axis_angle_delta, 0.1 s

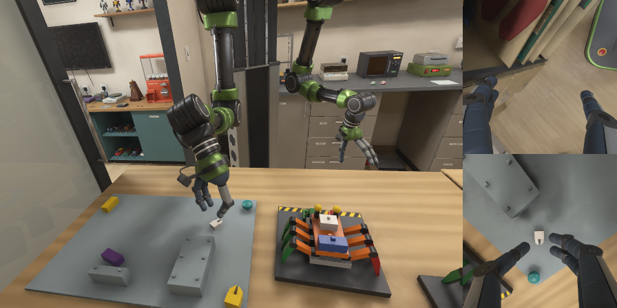R 421 -436 923, 0 -9 -100, -93 -36 4, 30, tips 0 -24 145, 12 23 147, -12 23 147. L 330 221 799, 42 0 -91, -91 0 -42, 126, tips 0 75 145, 12 -74 147, -12 -74 147. Base. Camera 841 -559 1312, -80 35 -48, 44 89 -8

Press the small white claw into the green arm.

right position: 0.0 0.0 -1.1; rotation: -0.96 -0.10 -0.26 0.3; gripper: 2.8; thumb: 0.0 0.1 0.1; index: 0.0 0.0 0.0; middle: 0.0 -0.1 0.0
left position: 0.0 0.0 0.0
base: 0.0 0.0 0.0
